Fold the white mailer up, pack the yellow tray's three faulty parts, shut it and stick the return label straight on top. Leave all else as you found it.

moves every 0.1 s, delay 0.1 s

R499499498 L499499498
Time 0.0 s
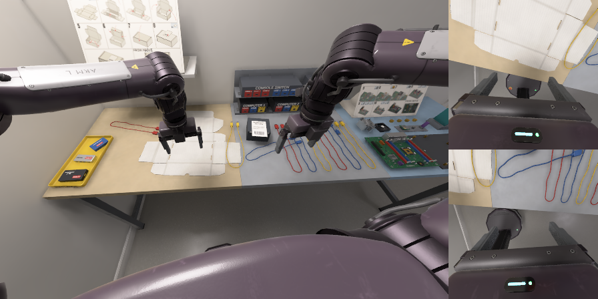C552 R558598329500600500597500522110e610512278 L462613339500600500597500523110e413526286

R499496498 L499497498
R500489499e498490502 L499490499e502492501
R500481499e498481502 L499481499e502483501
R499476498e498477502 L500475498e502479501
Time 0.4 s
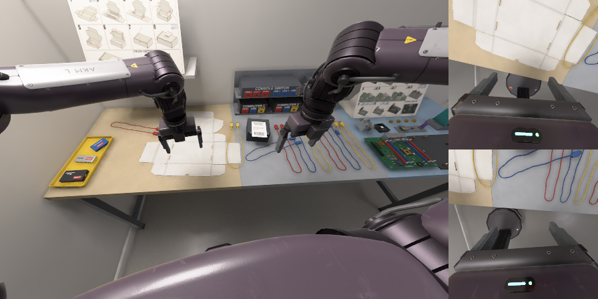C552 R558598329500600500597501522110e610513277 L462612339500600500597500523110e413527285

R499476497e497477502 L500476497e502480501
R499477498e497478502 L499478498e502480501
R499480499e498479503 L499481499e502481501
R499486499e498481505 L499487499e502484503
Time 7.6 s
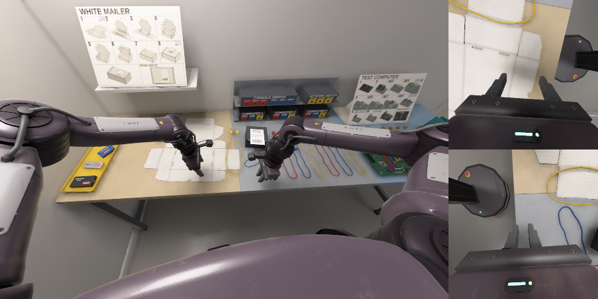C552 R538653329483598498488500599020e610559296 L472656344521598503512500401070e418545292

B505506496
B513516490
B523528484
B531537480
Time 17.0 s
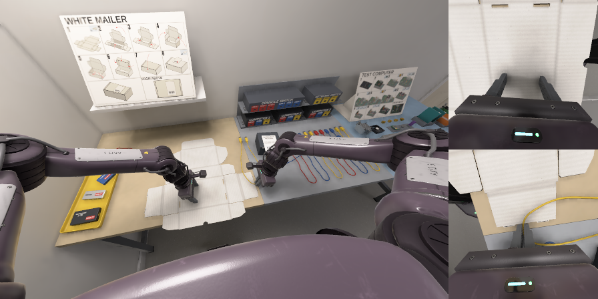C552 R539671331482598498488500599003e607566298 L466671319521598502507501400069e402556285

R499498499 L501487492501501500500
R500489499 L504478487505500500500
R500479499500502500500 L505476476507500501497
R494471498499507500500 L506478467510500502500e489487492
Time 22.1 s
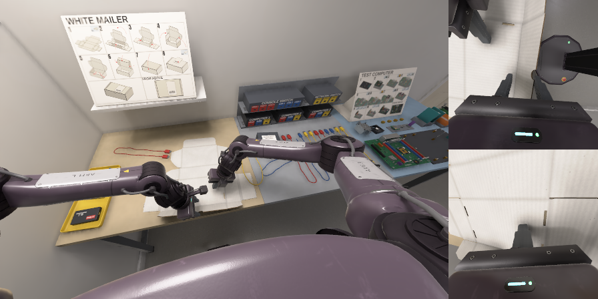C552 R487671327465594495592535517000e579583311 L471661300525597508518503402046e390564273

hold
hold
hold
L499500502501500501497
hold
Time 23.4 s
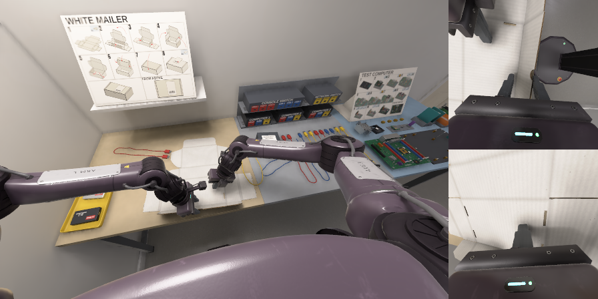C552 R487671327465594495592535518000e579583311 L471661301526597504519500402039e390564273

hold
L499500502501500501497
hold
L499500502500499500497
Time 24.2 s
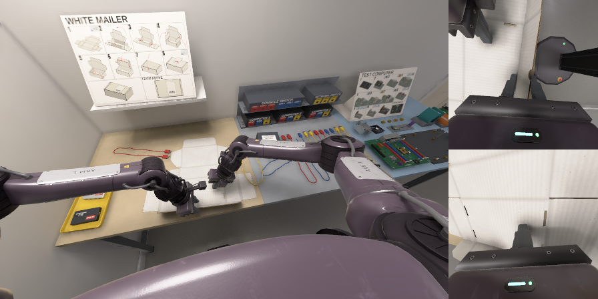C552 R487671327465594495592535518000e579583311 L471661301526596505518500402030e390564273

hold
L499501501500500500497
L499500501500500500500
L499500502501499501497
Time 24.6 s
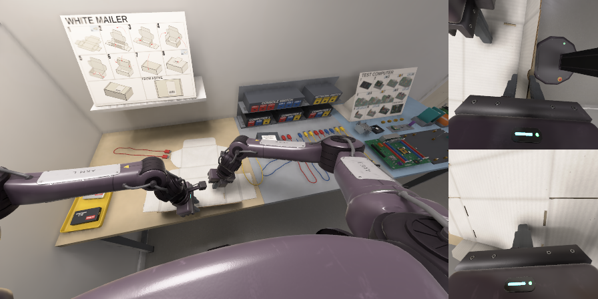C552 R487671327465594495592535518000e579583311 L471661301526596504518500402025e390564273

hold
L499500501500500500497
L499500501500500500500
L499500501501500500497
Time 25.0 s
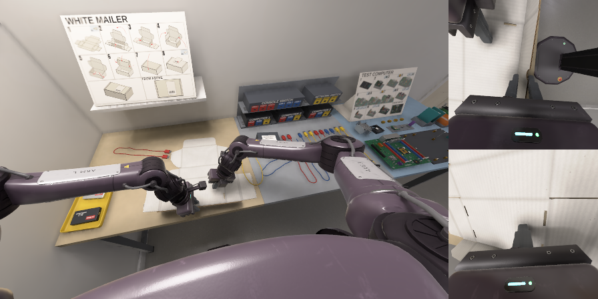C552 R487671327465594495592535518000e579583311 L471661301526596504518500402020e390564273

hold
L499500501500499501497
hold
L499500502501500500497
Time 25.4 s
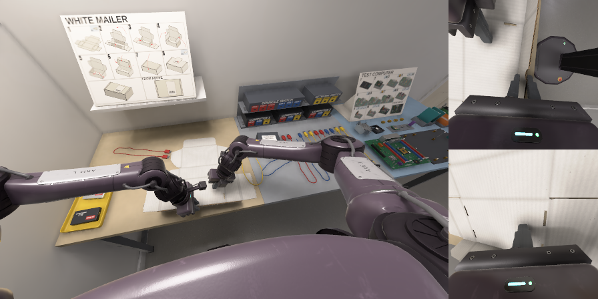C552 R487671327465594495592535518000e579583311 L471661301525597505519500402015e390564273

L499500502501500500500
L499500501500500500497
hold
L499500501500499501497
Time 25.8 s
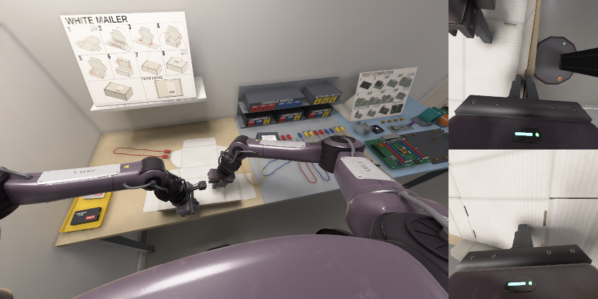C552 R487671327465594495592535518000e579583311 L471661301526596504518500402010e390564273

hold
L499501498500500500500
R501503496499501499500 L498502499500501500500
R499494498499503499500 L495505501499502500500
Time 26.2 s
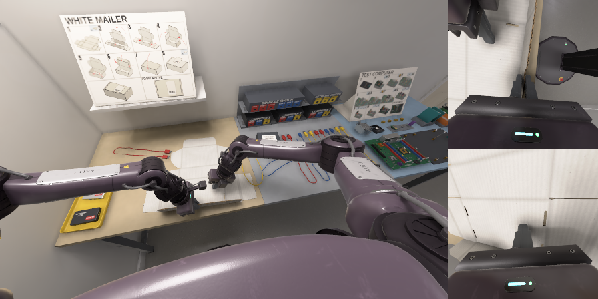C552 R487671327465594495592535518000e579583311 L471661301526596506518501402007e390564273

R504486500499504499500 L492508503499503500500
R513481503500503500500 L490510503499503501500
R529483501500502499500 L492508502499502501497
R545486496500501498500e535483489
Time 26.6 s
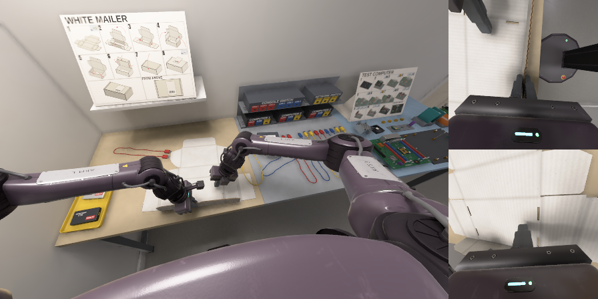C552 R491665327466594496593534513000e582581310 L469663303526596505513501401005e390564272

R555490490500500496500 L499502499499500500500e502497503
R558495483501500493500 L500501498499500500507e502497503
R551498474501500492500
R541500463501500493500
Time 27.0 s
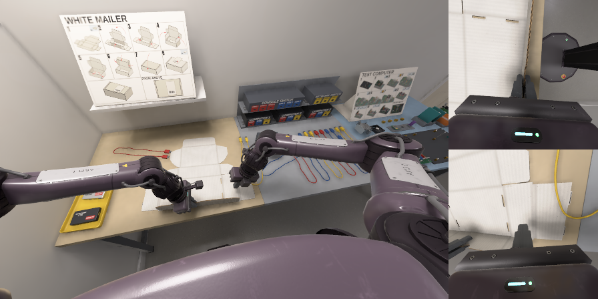C552 R515662322473596497596527513000e599574303 L468663303526597504513501401004e389563272

R523500458500500495500 L500501498499500500507
R502500457
R483500468
R470500485
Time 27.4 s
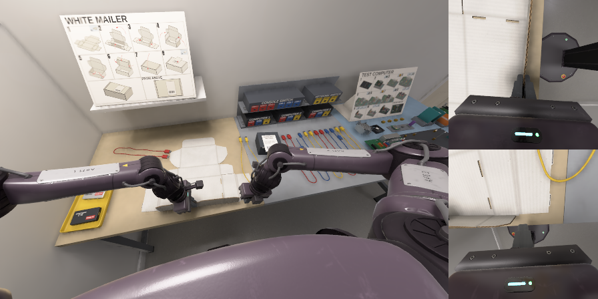C552 R522662305479598497597521513000e607572296 L468664304526597504513501401004e389563273

R473500504
R485500521
R491499530e486497512
R488499531e482497515
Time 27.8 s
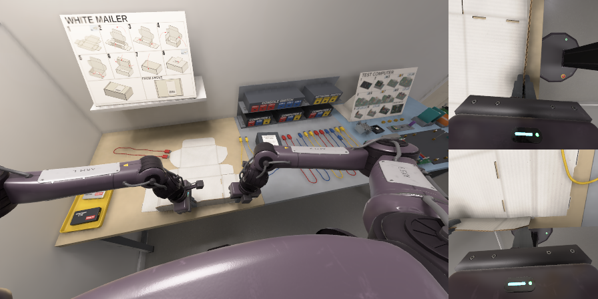C552 R513662309479598497597521513000e599576302 L468664303526597504513501401003e390563273

R479499526
R471499517
R467499506501500501500
R466499494500500502500
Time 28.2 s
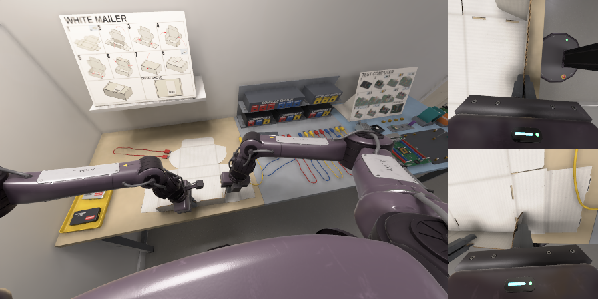C552 R502662318479598497597521513000e589577308 L468663303526597504514501401003e389563272

R471499485500500503500
R479499480
R488499482
R495499491
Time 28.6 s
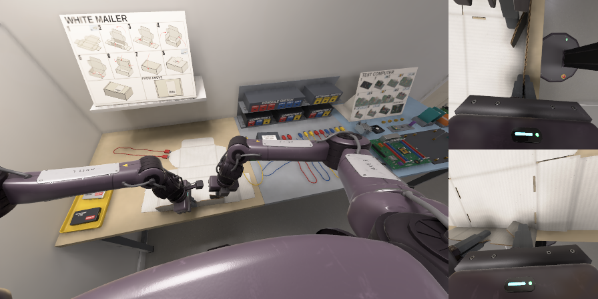C552 R491662312476597497596524513000e581580311 L468663303526597504513501401003e390563272

R503500502
R512500514500500499500
R521500518500500497500
R527500515501500495500e512490499
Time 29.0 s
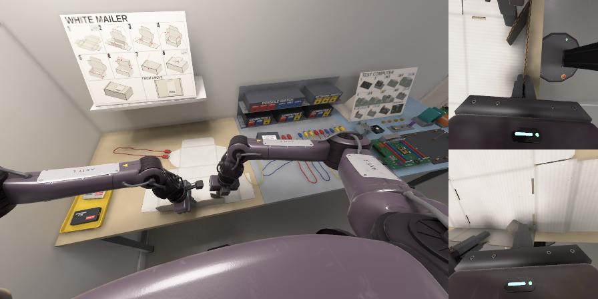C552 R494662315478597497597523513000e582580311 L468663303526597504513501401003e390563273

R530499513501500495500e513489498
R530499513500500496500e514492496
R528499522500500497500e513491497
R524498536501500498500
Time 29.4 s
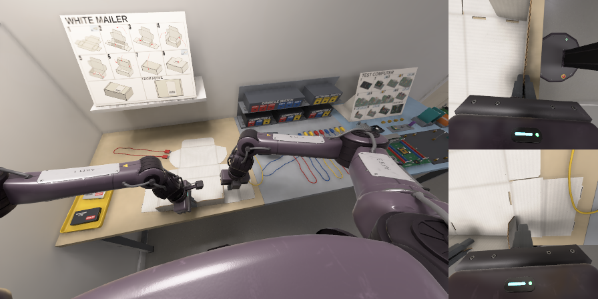C552 R507662322484599498598516513000e587577310 L468664303526597504513501401003e390563273

R519500546501500496500
R516505550501500492500
R512509546501500491500
R508510539501500491500
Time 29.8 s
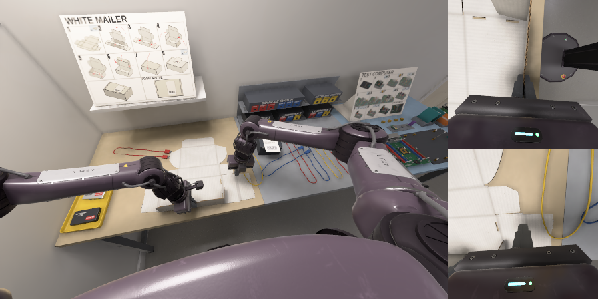C552 R515663343492600499599508513000e585573312 L468664303526597504513501401003e389563272

R506514527501500493500 L500501499500500500500
R503518513
R501516502501500499500
R500507499
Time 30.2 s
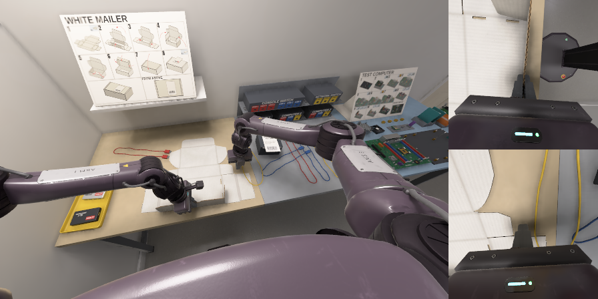C552 R517670353500600499599500513000e576575315 L468664303526597504513501401003e390563272

hold
hold
R496502499
R493504498
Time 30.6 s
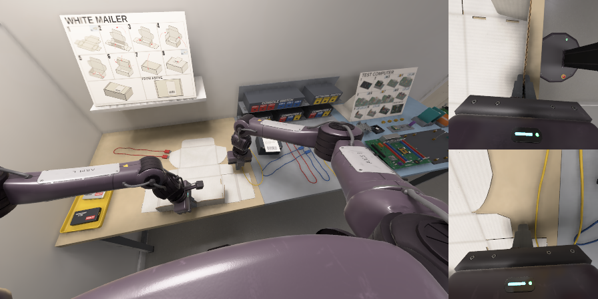C552 R517671353500600500599500513000e575576315 L468664303526597504513501401003e390563272

R492503498
R493500498
R492500498e491498503
R492499498
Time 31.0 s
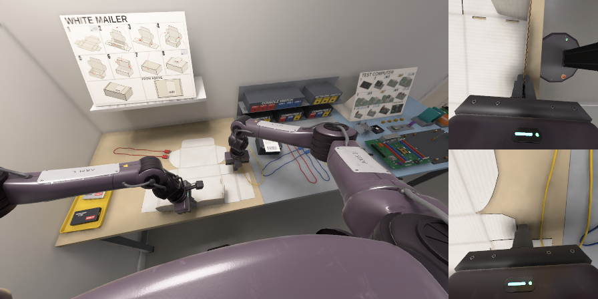C552 R514672353500600500599500513000e572576316 L468664303526597504513501401003e389563273

R495495499
R496489498
R495485498
R494483497
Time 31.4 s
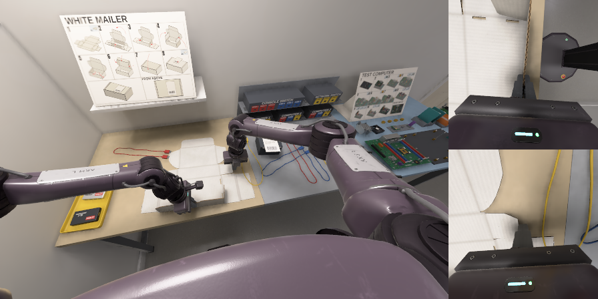C552 R512670352500600500599500513000e571575316 L468664303526597504514501401003e389563272

R491482497
R488482496e493489505
R484482496e489485507
R482484496e486489506
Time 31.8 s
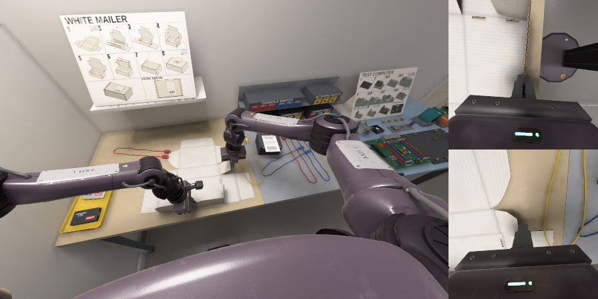C552 R509662352500600500599500513000e570571318 L468664303525597504514501401003e389563272

R479488495e485494504
R478492495e482495504
R474496494e476493505
R473498496e476495503
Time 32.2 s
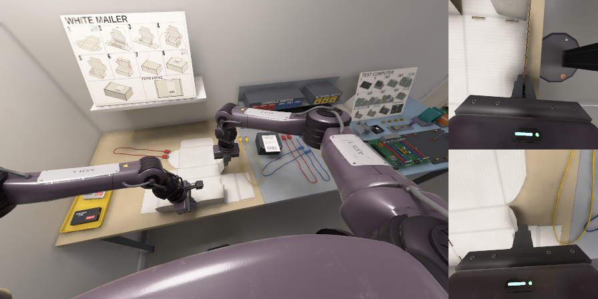C552 R500657351500600500599500513000e564567320 L468664303525597504514501401003e390563273

R475504496e473501502
R477510496
R481516496
R486520497
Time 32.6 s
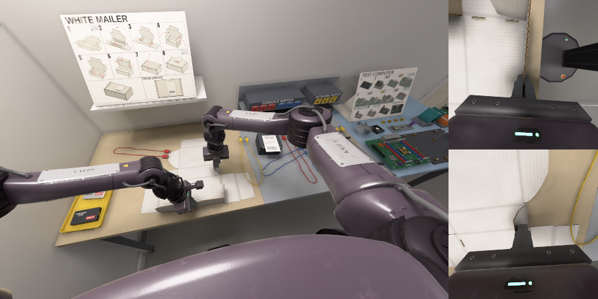C552 R489660349500600500599500513000e554567321 L468664303525597504514501401003e390563273

R492522498
R497520499
R500512499
hold
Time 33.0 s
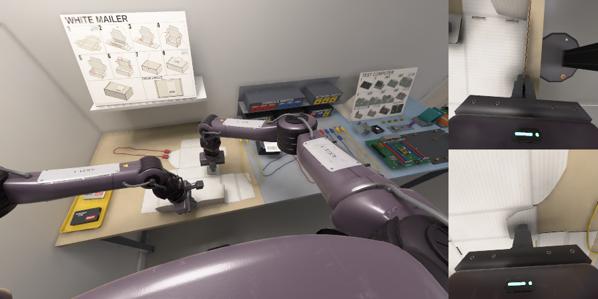C552 R486669349500600500599500513000e548572319 L468664303526597504514501401003e390563273

hold
hold
hold
R505489500500500500532 L503501499
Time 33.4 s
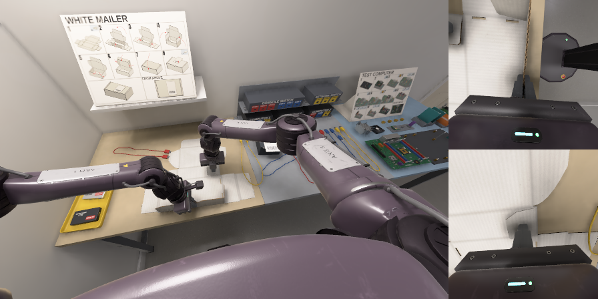C552 R485670349500600500599500513000e547572319 L468664303526597504514501401003e390563273

R509478501 L505501500
R511474503 L507501500
R512476504 L508500500
R514477505
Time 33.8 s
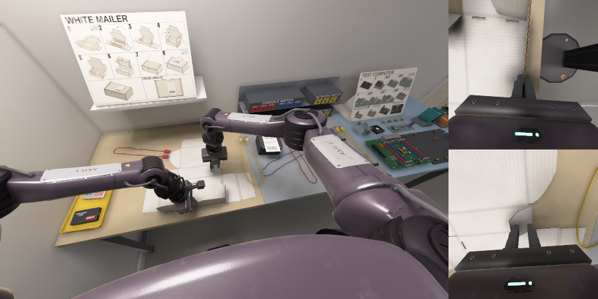C552 R489661350500600500599500513025e552569320 L469664303525597504514501401003e391563273

R514478507e511486502
R513479510e505483503 L501500499
R510484512e501483502
R506501509e495494501
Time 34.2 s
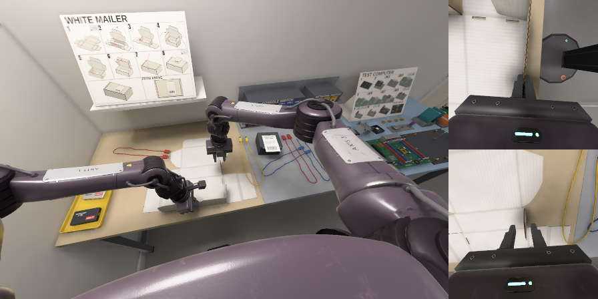C552 R494652354500600500599500513032e557563322 L470664303526597504514501401003e391564274

R502519504e492507499
R501527500e491513498
R500527501
R500526501
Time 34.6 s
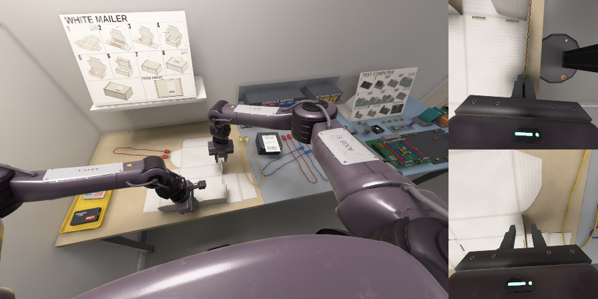C552 R495660356500600500599500513032e555563321 L470664303526597504513501401003e391564274

R500523500
R501513499
hold
R501499499
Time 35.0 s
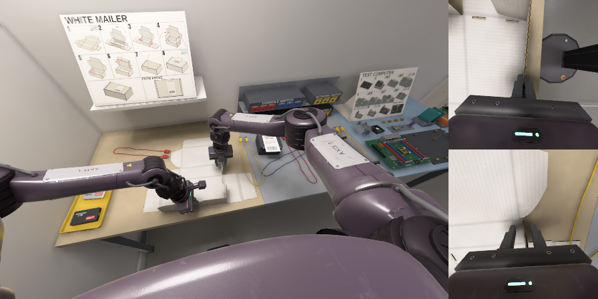C552 R495668357500600500599500513032e552568320 L470664303526597504513501401003e391564274

hold
R500499499500500500495
hold
hold
R501500499501500500495
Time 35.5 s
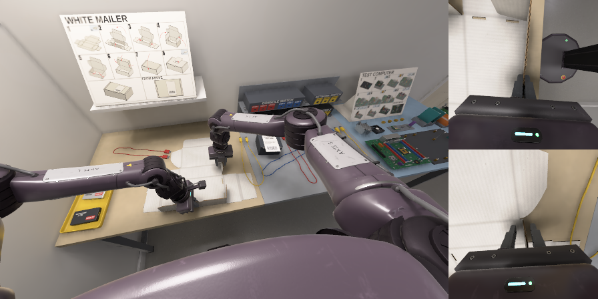C552 R495668357500600500599500513027e552568320 L470664303526597504513501401003e391564274

R501500499501500500495
R501499498500500500495
R501499499500500500495
R501499499500500500495
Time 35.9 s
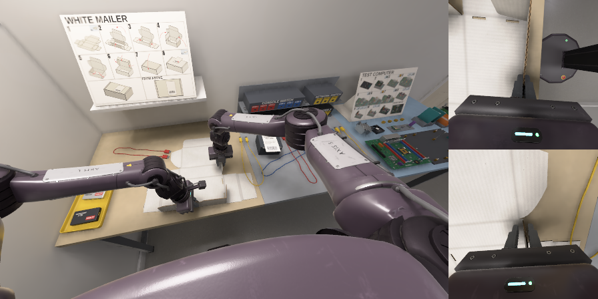C552 R495668357500600500599500514017e552568320 L470664303526597504513501401003e391564274

R501499499500500500495
R501499499500500500495
R501499499500500500497
R501499499500500500497
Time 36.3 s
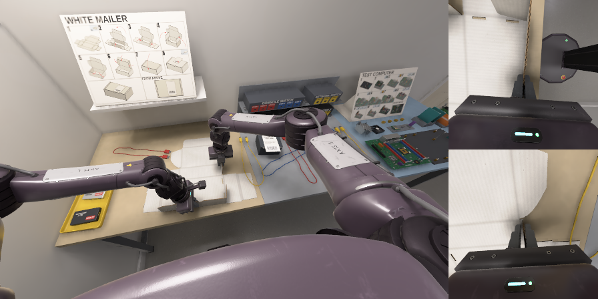C552 R495668357500600500599500513008e552568320 L470664303526597504513501401003e391564274

hold
R500500499500500500497
hold
hold
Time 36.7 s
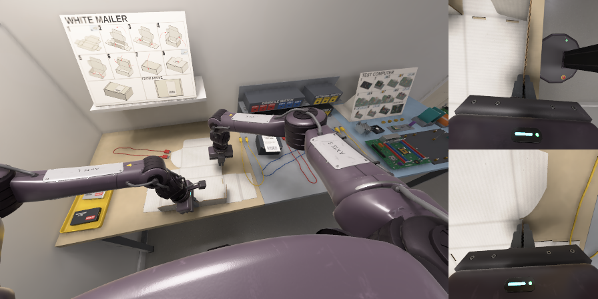C552 R495668357500600500599500514002e552568320 L470664303526597504513501401003e391564274

R501499498501500501505
R502496496504500501500
R503492493508500501500
R502489490510499501500
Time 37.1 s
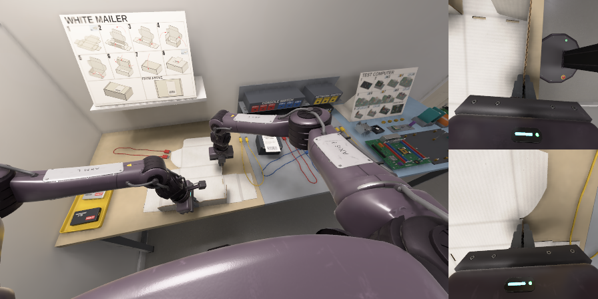C552 R496667356500600505599500513002e555568320 L470664303526597504513501401003e391563273

R502488488510499502500
R501490487510499502500
R500491485510499502500
R499492483509498502500e510496499
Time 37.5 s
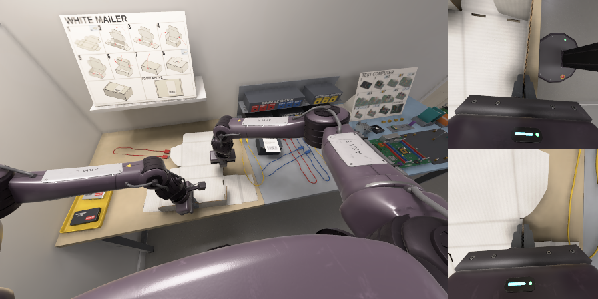C552 R497663353498597523599499512003e564566320 L470664302526597503512500401003e391563273

R498493482508498502500e509497499
R498495480508498502505e508499499
R498497479508497502500e507503498
R498498479508497502500e506509496
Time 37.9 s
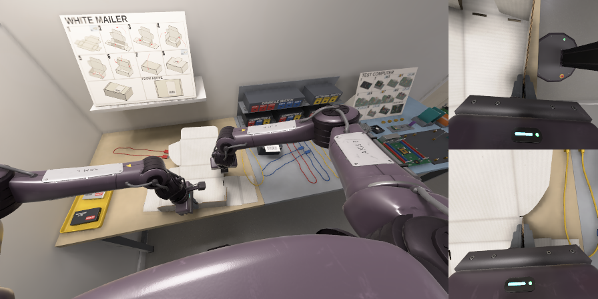C552 R498660349496592540599500511003e569565320 L470664302525597502512499401003e391563274

R499500479508498502500e507515494
R499502479509498501500e508519494
R499504480509497501500e507520492
R499509481507497501500e507518492
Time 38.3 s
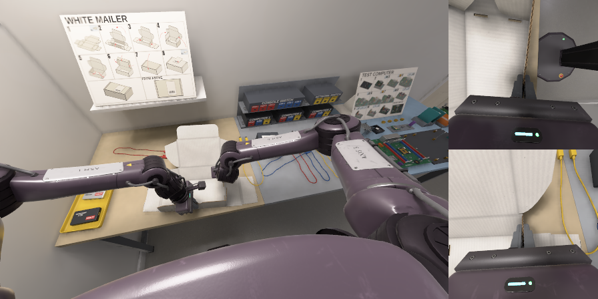C552 R498659343493583555599500512003e573571317 L470664302526597501512498401004e391563274

R499514481504498501500e506518492
R499520483501498500500e505517492
R499523487e503513494
R499525491e501507497
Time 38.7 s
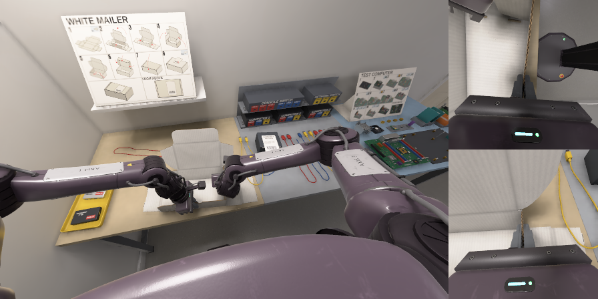C552 R498662339492577563599501512003e576579315 L470664303525597502512499401003e391564275

R499524495e499505499
R500524498e498504499
R500524499e498504499
R501517500
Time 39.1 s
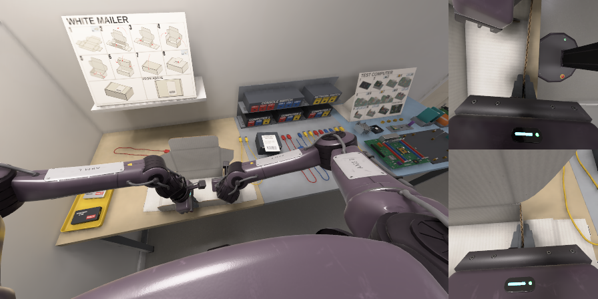C552 R498668338492577563599500513003e576581314 L470664304526597503512500401003e391564276

R501512499
R501510500498499500500
hold
R501509500
L501500502500499500515
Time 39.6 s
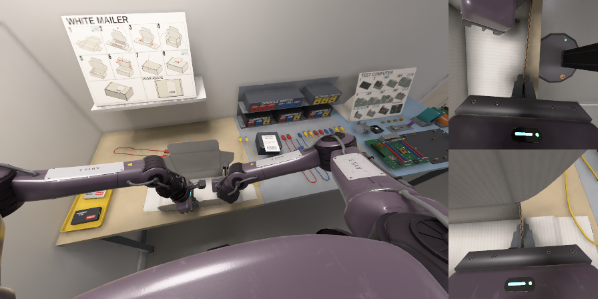C552 R498670337492578562599500513003e576582313 L470664304526597503513500401003e391564275

L499498501
L497496501
L495494500
L495492499
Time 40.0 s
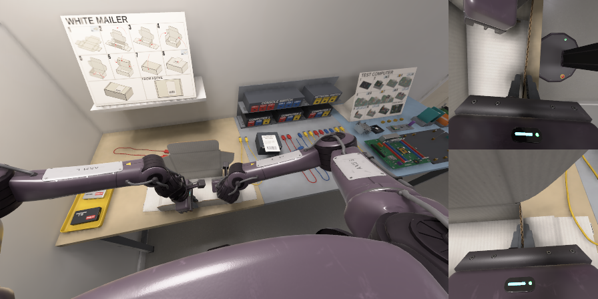C552 R498670337491578561599501514003e576582313 L469663304525597503513500401018e391563275

L495484499
L494475499500498500500
L489473500498493499500
L482476501496487498500
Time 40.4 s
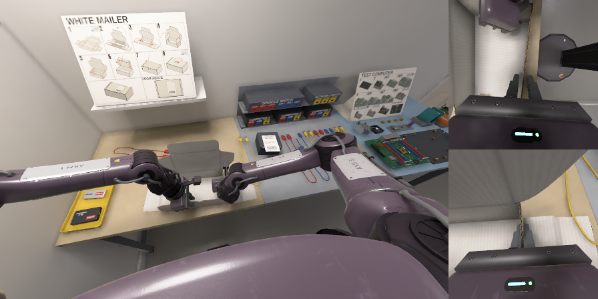C552 R498670337491578561599500513003e576582313 L466655304526597504516500401018e388560272

L475484502494478497500
L470492503491471495500e482497473
L468496503490469495500e483498472
L468496505490468495500e486499474
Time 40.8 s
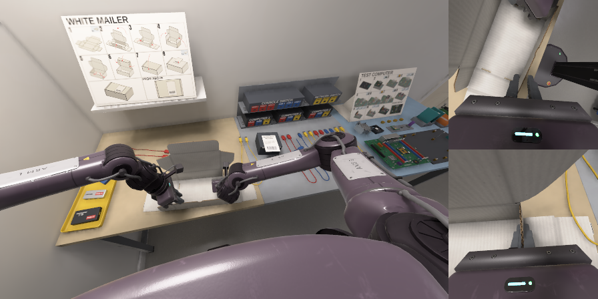C552 R498670337491578561599500514003e576582313 L454649305530595504550488414018e380557262

L469500506489468494500e488501475
L468504509489468493500
L468509511488469491500
L469512513487470490500
